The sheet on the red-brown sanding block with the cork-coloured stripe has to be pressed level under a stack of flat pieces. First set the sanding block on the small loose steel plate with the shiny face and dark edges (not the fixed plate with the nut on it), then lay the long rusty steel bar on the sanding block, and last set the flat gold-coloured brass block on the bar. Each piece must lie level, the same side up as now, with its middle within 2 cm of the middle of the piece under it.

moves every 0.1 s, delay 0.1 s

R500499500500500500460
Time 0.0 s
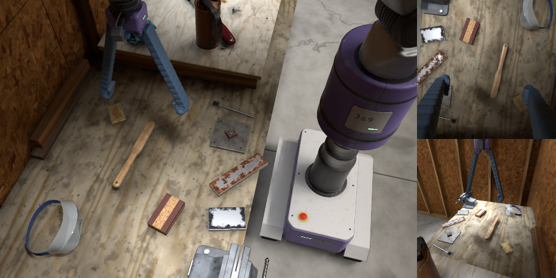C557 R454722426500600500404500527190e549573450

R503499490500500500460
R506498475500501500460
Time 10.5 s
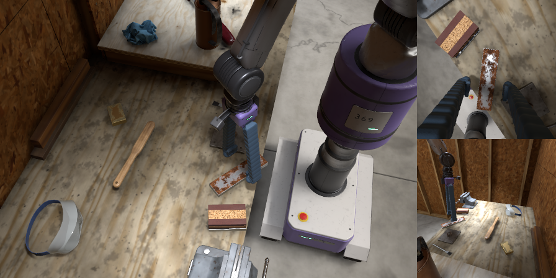C557 R523772405509599506443500582086e559573427

hold
R500511501
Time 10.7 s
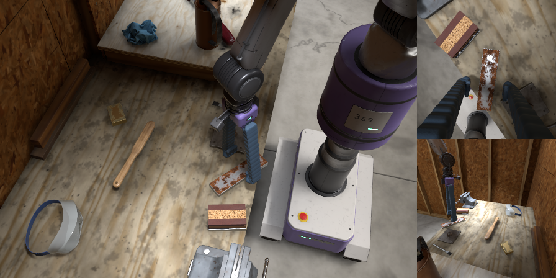C557 R523772405509599506443500582086e559573426

R500524502
R499529501
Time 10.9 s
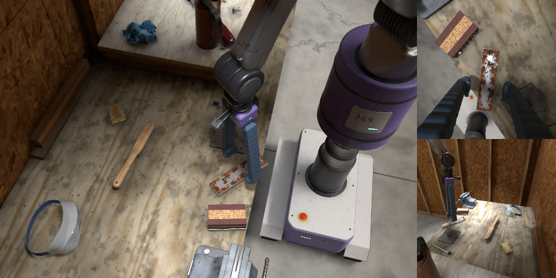C557 R523773405509599506443500582086e558574426

R500525501
R500517501
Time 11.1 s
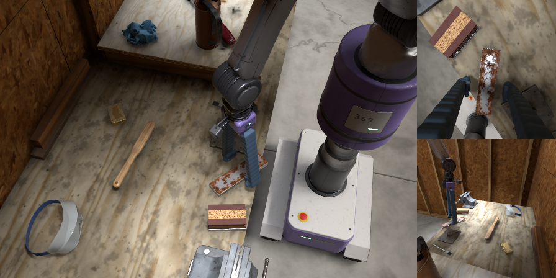C557 R523780405509599506443500582086e554578423

R500511501
hold
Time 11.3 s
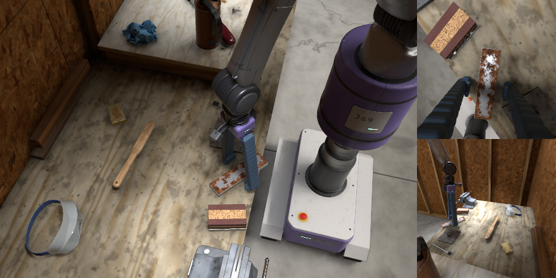C557 R522784406509599506443500582086e551581422

hold
R500500501
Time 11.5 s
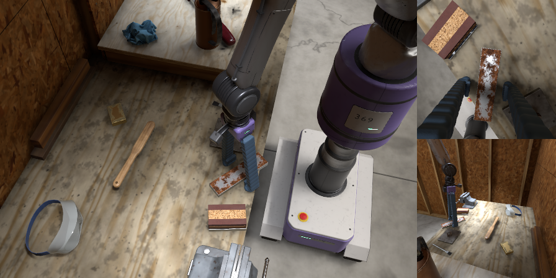C557 R523786406509599506443500582086e550582422

R500500500500500500460
R500500500500500500460
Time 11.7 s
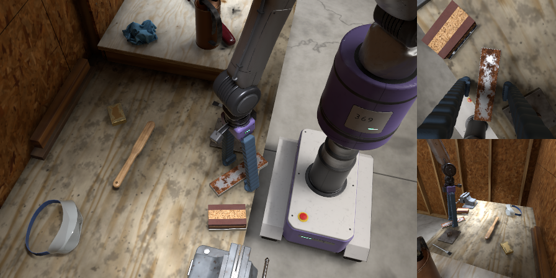C557 R523786406509599506443500582086e550582422

R500500500500500500490
R500501501500500501469
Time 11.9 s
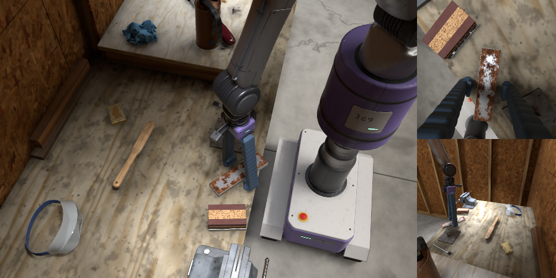C557 R523786406509599506443500582079e551582422

hold
hold
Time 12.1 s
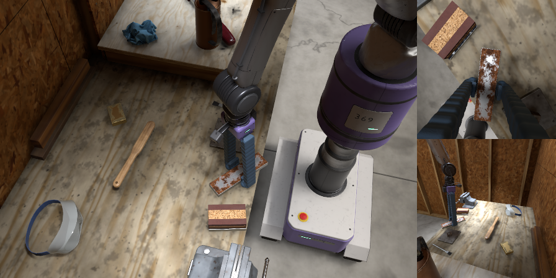C557 R523785406508599506443500582050e551581422

hold
hold
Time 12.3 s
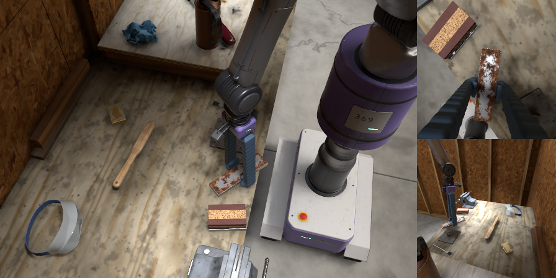C557 R523785406508600506443500582049e551581422

R500500500
R500496500
R500490500
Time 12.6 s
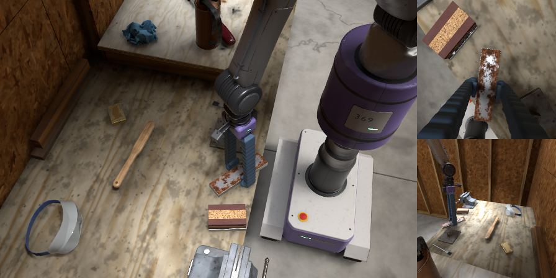C557 R523785406508600506443500582049e551581422

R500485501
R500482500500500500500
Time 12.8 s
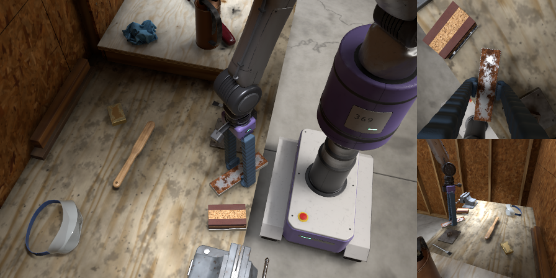C557 R523784406509599506443500582049e551581422

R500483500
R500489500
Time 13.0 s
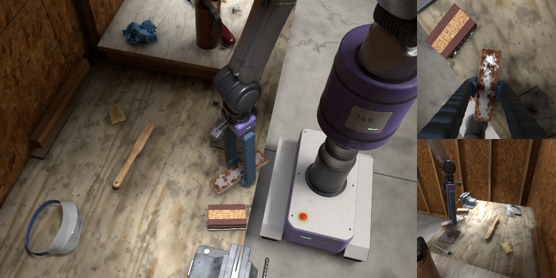C557 R523781406509599506443500582050e553579423

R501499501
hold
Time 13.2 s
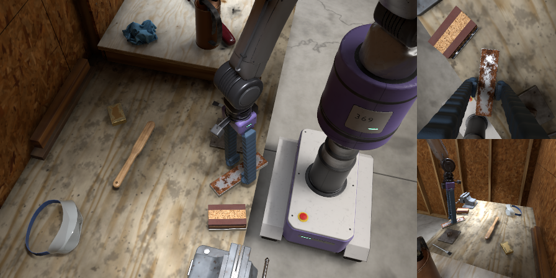C557 R523779406508599506443500582050e555578424

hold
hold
